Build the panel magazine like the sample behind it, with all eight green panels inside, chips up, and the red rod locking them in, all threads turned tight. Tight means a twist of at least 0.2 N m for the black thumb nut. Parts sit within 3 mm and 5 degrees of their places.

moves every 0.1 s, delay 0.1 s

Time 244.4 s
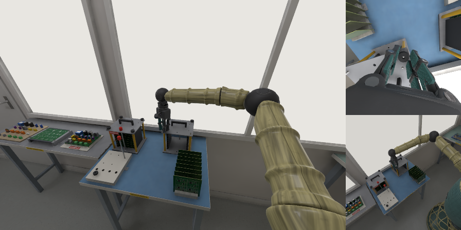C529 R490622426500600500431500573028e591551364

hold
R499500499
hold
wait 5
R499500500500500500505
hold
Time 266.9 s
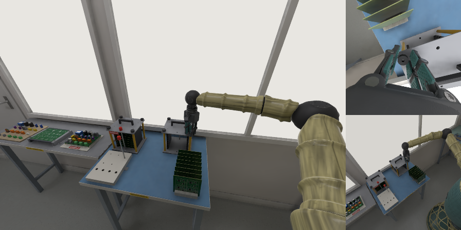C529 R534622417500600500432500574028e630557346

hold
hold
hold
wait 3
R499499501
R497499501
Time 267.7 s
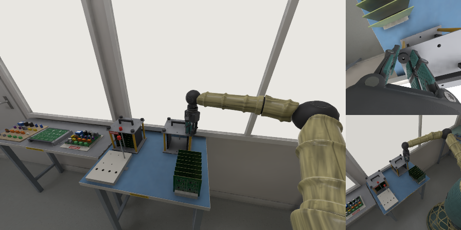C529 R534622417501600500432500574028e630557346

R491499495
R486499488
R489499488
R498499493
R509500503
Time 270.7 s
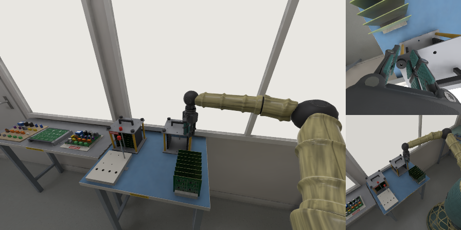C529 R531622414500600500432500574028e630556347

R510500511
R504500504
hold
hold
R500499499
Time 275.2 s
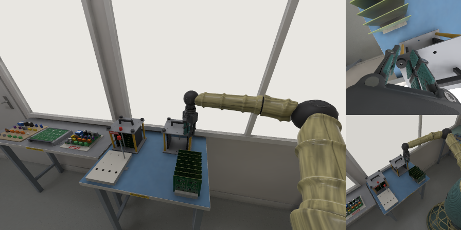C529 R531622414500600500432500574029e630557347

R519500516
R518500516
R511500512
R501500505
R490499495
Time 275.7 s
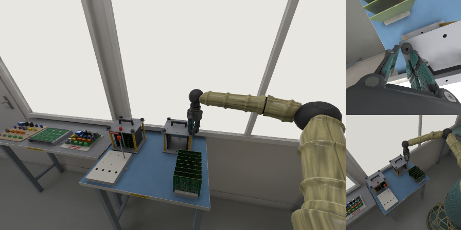C529 R538622421500600500433500574028e631558345

R486499487
R489499488
hold
hold
hold
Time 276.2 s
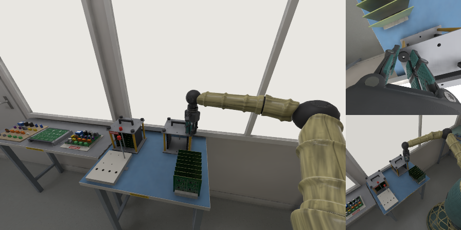C529 R534622417500600500432500574028e630557346

hold
hold
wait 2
R499500500
R498500499500500500472
hold
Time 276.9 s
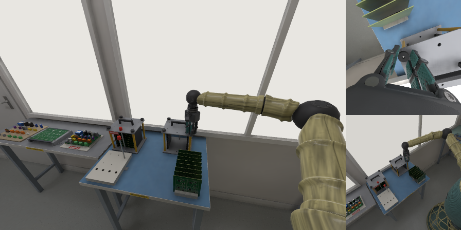C529 R534622417500600500433500574028e630557346

hold
hold
R499499500500504500500
R499499500501521500500e500501500
R499499500501540500500
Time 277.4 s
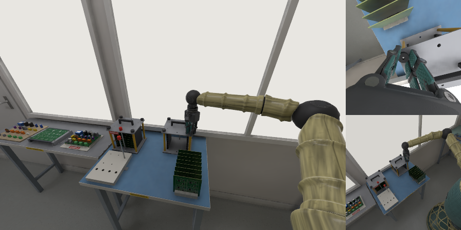C529 R534622417500600500434500575022e630557346

R499499500500549500500
R499499501500551500500
R499499501500551499500
R499499501500551499500e499496500
R499499501500552499500
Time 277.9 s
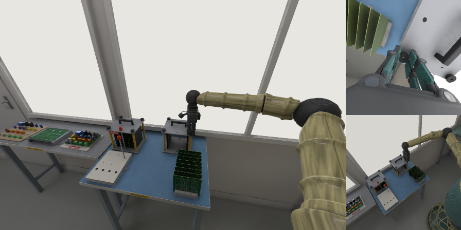C529 R534622417500600500513500599022e629554346

R499499501501552500500
R499499501501552500500
R499499501501551499500e500497499
R499499501501551499500
R499499501501552499500
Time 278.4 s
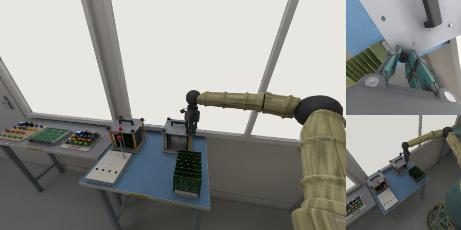C529 R534622417500600499588500547022e629552346

R499499501501552499500
R499499501500551499500
R500499501500551499500
R500499501500552499500e498493499
R500499501501552499500
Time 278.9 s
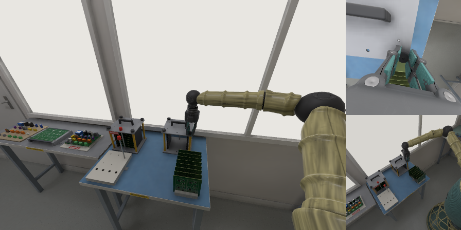C529 R534622417500600499589500455022e628548345

R499499501501551499500
R499499501500551499500e497493500
R500500501500552499500
R500499501500544499500
R500499501500524499500
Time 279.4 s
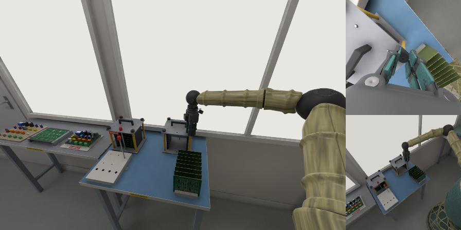C529 R534623417499600500516500401022e627545345

hold
hold
R500499501500501500510
hold
hold
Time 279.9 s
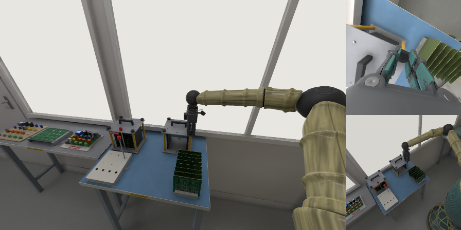C529 R534623417500600500494500400023e627544344

R499500499
R499500499500499500500
R499499499500482500500
R499499500500461500500
R500499500500450500500e503510501
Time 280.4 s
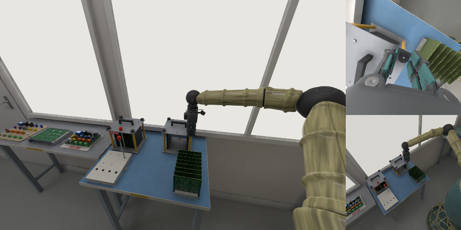C529 R534622417500600500504500400032e627544344

R500498499500448500500
R500498499500449501500
R499497499500449501500
R499498500500449500500
R499498500500449500500e502507501
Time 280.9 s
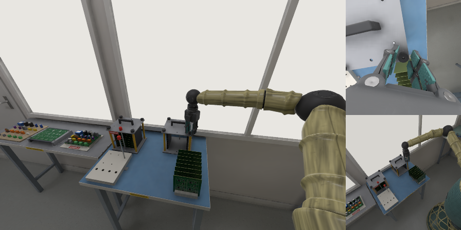C529 R534621417500600500583500444032e628547345

R499498500500449500468
R500499500500464500500
R500499499500484500500
hold
R500499500500501500500
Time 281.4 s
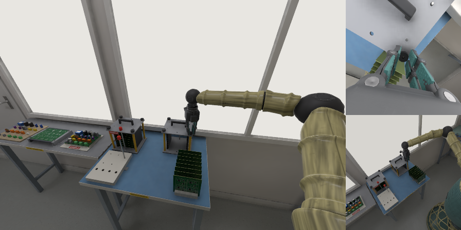C529 R534621417500600500599500512023e629550345

R500499500500512500500
R500499500500527500500
R499499500501526500500
R499499500501514500500
hold
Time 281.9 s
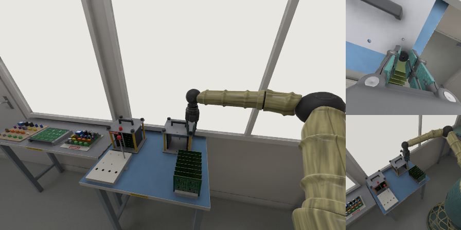C529 R534621417500600500599500486023e629549345

hold
R500499501500517500500e500502501
R500499501500531500500
R499499500500525500500
hold
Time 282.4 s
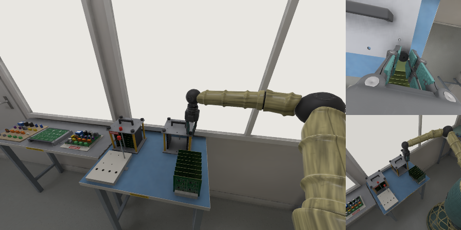C529 R534621417500600500593500462023e629549345

hold
hold
R499500500500501500511
hold
hold
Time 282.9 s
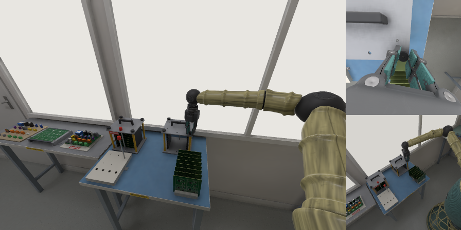C529 R534621417500600500589500455027e628548345

R500500500
hold
hold
hold
R499499500
R499494500e500495500
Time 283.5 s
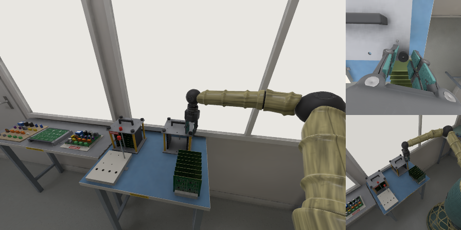C529 R534621417500600500589500454035e628548345

R500486499e500487500
R500478499e500479500
R499474499e500476500
R499474500e499476500
R499478500e499478500
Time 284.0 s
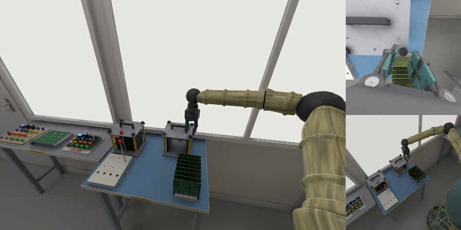C529 R534620417500600500589500454035e628549345

R500484500e500482501
hold
hold
R499501499
hold
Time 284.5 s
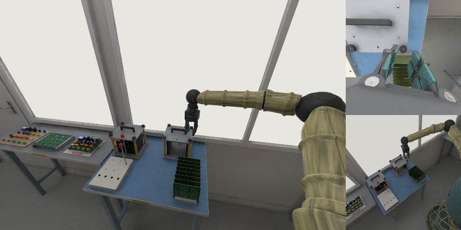C529 R534621417500600500589500454035e628549345

hold
R499494499501499498500
R498492500502496496493
R495496501505490490500
R491502502508483484500
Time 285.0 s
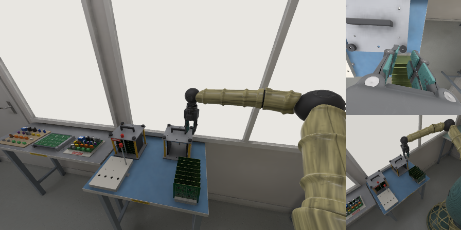C529 R533619417504600502591497458028e627547345

R487506502511477479500
R488508503512474475500
R488507503513473474500
R487506503513472474500
R485507503513471474500
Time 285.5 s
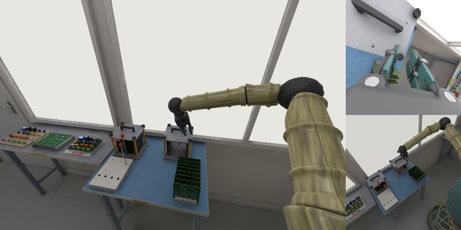C529 R528623419537588531593463495028e612538351

R485507504513472474500e464488510
R485507504514472474500
R485507503514472474500
R485507503513472474500
R485507503513472474500
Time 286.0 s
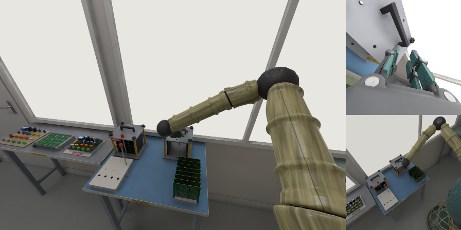C529 R520627422546554571558422522028e593531356

R485507503513473475500
R485507502512474476500
R488506503510478480500
R492505506508484485500
R497504511504491491500
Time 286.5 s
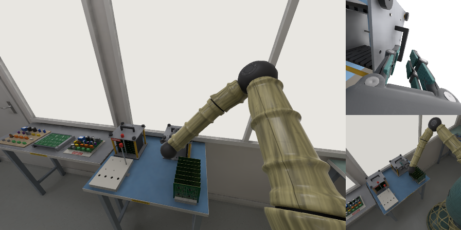C529 R513630424523521595510402519028e576526358

R501503514501496497500
R502501509
R501500503
hold
hold
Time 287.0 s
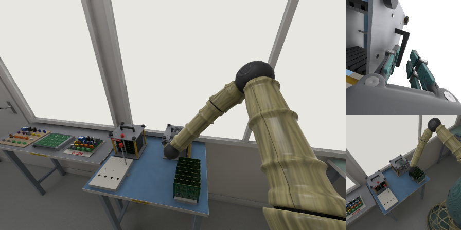C529 R513631428518517597504402517028e574526359

hold
hold
hold
hold
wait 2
R501502506
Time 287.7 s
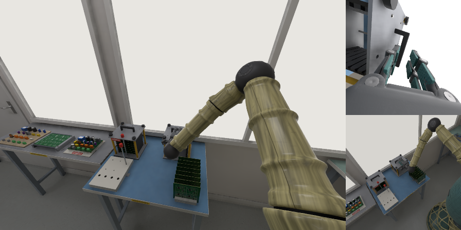C529 R513631428519517597504402517028e574526359

R501504512500501500500
R502505516
R502504516
R503503515
R503502514
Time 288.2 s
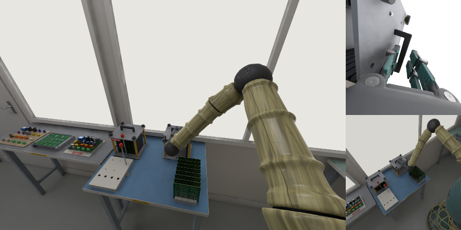C529 R514633435520517597504402517028e574528360

R502502512
R502502511
R501501506
hold
hold
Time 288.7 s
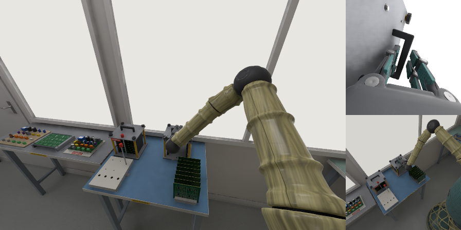C529 R516634440519518597504402517028e574530360

R500499500500500500472
hold
R500500500
R500497500501500500500
hold
hold
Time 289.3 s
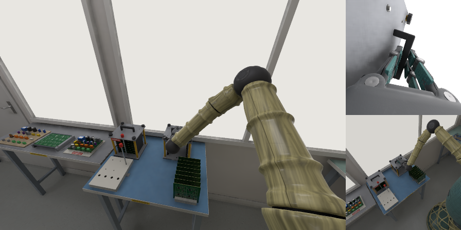C529 R516635440519517597504402517016e574530361

R500491500
R499483500
R497473500500499500500
R493465497501497500500
R482472493501491501500
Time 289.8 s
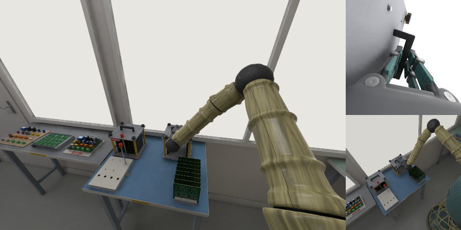C529 R515632440519518596503402518016e575527358

R471480491501484501500
R466489492501480501500
R468492493501479500500
R474494492501479499500
R480493493500478499500
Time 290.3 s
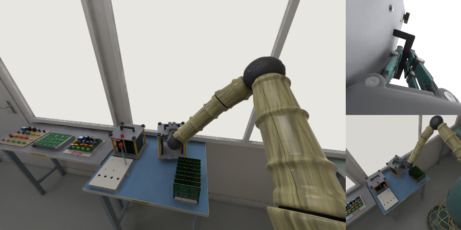C529 R502625438490517598500401517015e580523355

R488492495500478500500
R495492496501478500500
R499493497501478499500
R499494497501478499500
R499493497501478500500
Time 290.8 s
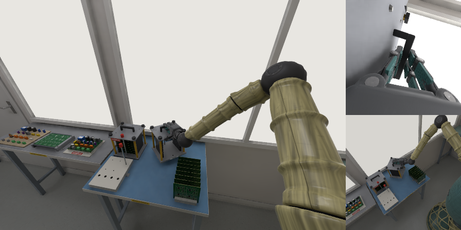C529 R495625437451517585492401515016e596526352

R500493496500479500500
R504492496501482500500e540527491
R508492496501484500500e538528490
R513492496501486500500e536529489
R519491496501488500500e528516488
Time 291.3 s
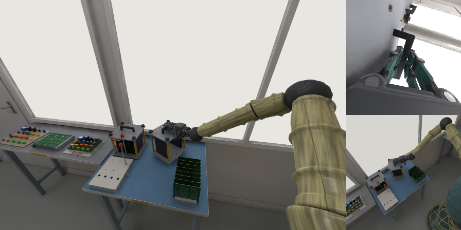C529 R496626436423517561487401511016e619541348

R523491496501489500500e513497490
R524491495501489500500e499481493
R529491495501489500500e495475493
R538491494501488500500
R546491493501487500500
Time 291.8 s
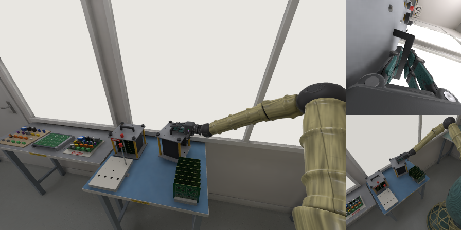C529 R509625434411517542485401508016e625539343

R548493493501486500500
R540495494501488500500e501494497
R529498495500491500500e502501499
R517502496500495500500e502505501
R505504497
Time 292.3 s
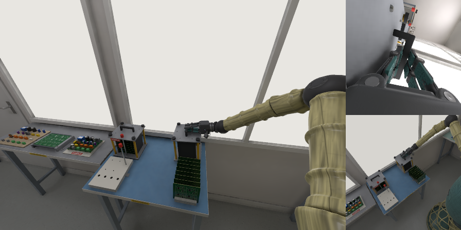C529 R531627431404518520482402504015e625534340

R499504498
R498503498
R500502497
R502500496
R505498496
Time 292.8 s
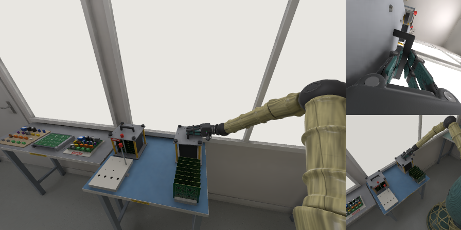C529 R533632431403517519484401504016e625538342

R506497496
R507498497
R507498497
R507499497
R506499497
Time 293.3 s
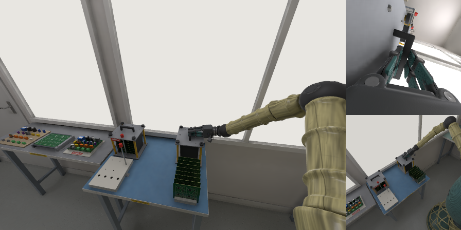C529 R537634431403517518484401503016e626539342

R505499497e505503498
R503498498
hold
R504497499
hold
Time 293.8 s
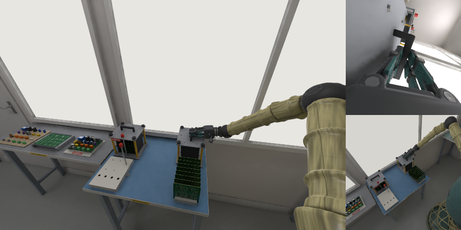C529 R538635430403516518484401503016e628540342

R503499499
R502500499
R503501499
hold
R504500500
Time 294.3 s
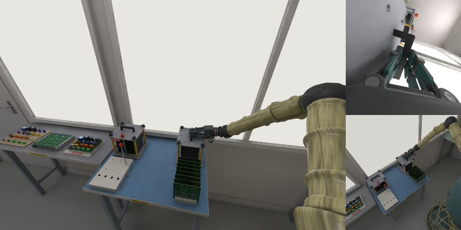C529 R538635430403516518484401502016e628540342

hold
R503500500499501499513
R502504500
hold
hold
hold
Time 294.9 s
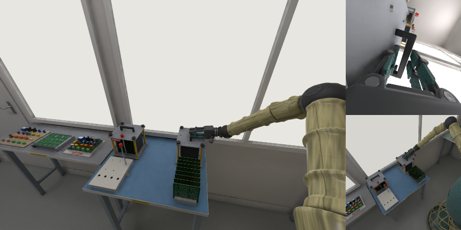C529 R538636431403517519483401503029e627540343

R505500498
R513498496
R524493494
R533487493e519493482
R531474494e520486477
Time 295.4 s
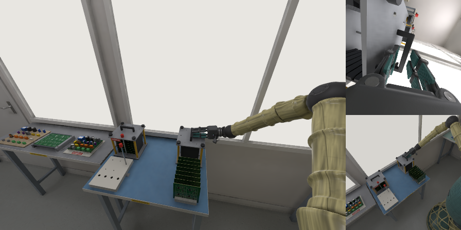C529 R546634429403517519483401504029e630539340

R523459495500501500500e516477475
R499458496500507500500
R472470495500515500484
R457483495500519500500e519500481
R458492496500518500500e523515486
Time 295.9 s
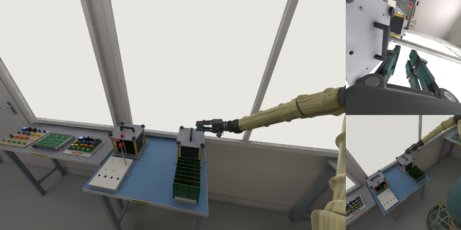C529 R546618427407517533484401506017e638529327

R462497497500517500500
R466499498500516500500e525538494
R473499497500512500500e522541496
R477498496500509500500e512529500
R477497496500508500500e492500509
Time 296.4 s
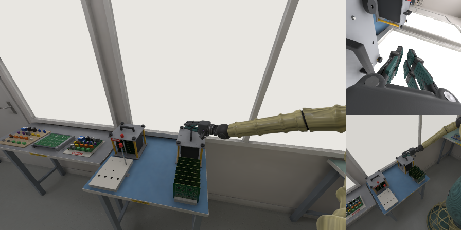C529 R529616426419517557487401510013e650544323

R476498497500508500500
R477499499500509499500
R476499499500510499500e463467519
R472497498500513500500e453464523
R467498497500515500500
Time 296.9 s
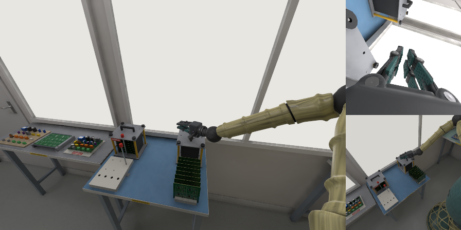C529 R517615425430517569488401512013e639534330

R464498497500516500500
R461498497500517500500
R458497497500518500500
R457497497500519500500
R454497496500520500500
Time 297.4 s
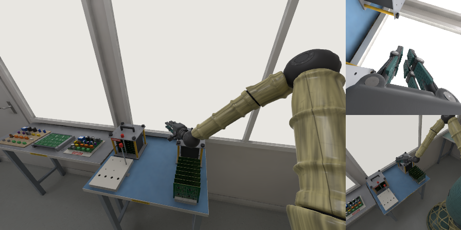C529 R497614424454517587492401515013e604517344

R451497495500521500500e411487515
R447496495500522500500
R443496494499524500500
R440497492497524500500
R439500488493522498500
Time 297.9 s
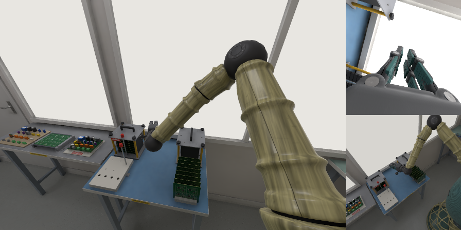C529 R471612422492518598498402518013e559512352

R443503482485516497500
R453507474475506496500
R466510470467497497500e507499501
R476512469463491498500e525502506
R480513470463488498500e529509510
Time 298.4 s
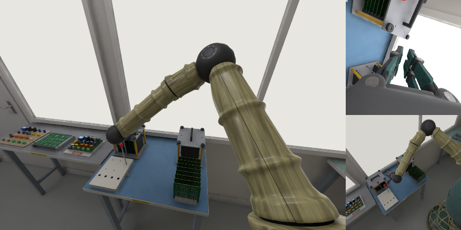C529 R446616410509555583495417556013e536514352

R479514469462488498500e526518514
R479514469462488498500e520528518
R481513469462488498500e514537521
R484512471464489498500
R486510475468490499500
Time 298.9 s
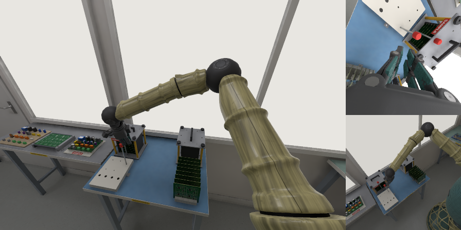C529 R436623393500595530476471593013e547524359

R488510481476492499500
R494511490486496499500
R498510496494499500500
R500505499
R500502499
